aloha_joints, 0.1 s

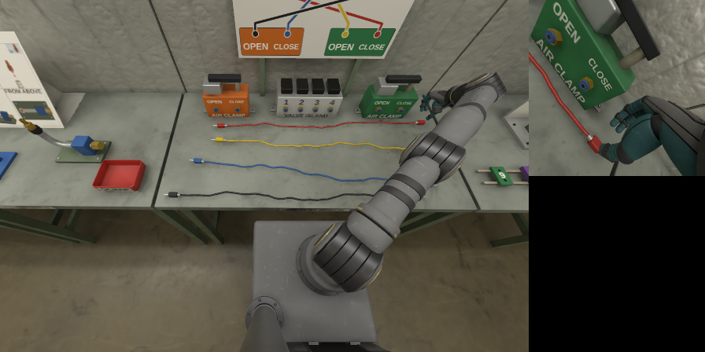R joints 45 67 -4 31 30 53 -63, 559 -424 59, 0 -18 -98, 100 3 0, 29, tips 13 19 105, 18 60 105, 3 60 105. Torso joints 505. Base. Head 0 62. Camera 4 158 618, 47 0 -88, 0 -100 0
[0.784, 1.172, -0.065, 0.540, 0.525, 0.920, -1.096, 0.35, 0.013, 0.019, 0.105, 0.018, 0.060, 0.105, 0.003, 0.060, 0.105, 0.505, 0.000, 0.000, 0.000, 0.001, 1.083]

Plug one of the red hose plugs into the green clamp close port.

[0.786, 1.185, -0.062, 0.532, 0.527, 0.914, -1.100, 0.35, 0.012, 0.019, 0.104, 0.018, 0.060, 0.105, 0.003, 0.060, 0.106, 0.505, 0.000, 0.000, 0.000, 0.000, 1.082]
